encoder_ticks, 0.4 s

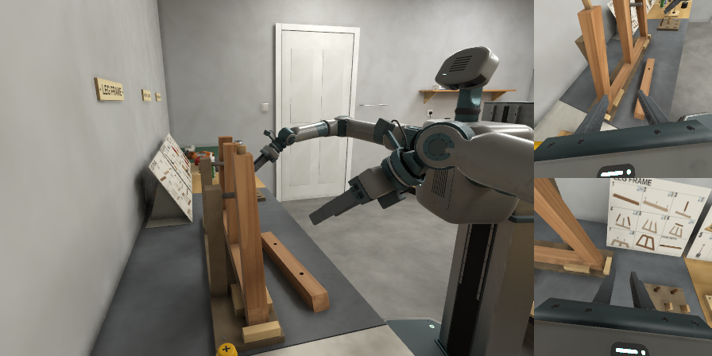R joints 102 67 -106 100 -108 38 29, 759 -420 182, 74 19 -64, 25 -97 0, 34. L joints 96 86 -78 129 -80 53 -2, 537 325 280, 56 -52 -64, -71 -70 -6, 68. Torso joints 594. Base. Camera 664 898 514, 0 -97 -26, -100 0 -1
3206,2810,845,3185,816,2478,2382,34,3141,3023,1156,3512,1138,2652,2021,68,594,0,0,2048

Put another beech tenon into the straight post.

3115,2833,864,2993,1066,2384,2033,34,3141,3023,1156,3512,1137,2653,2021,68,594,0,0,2048
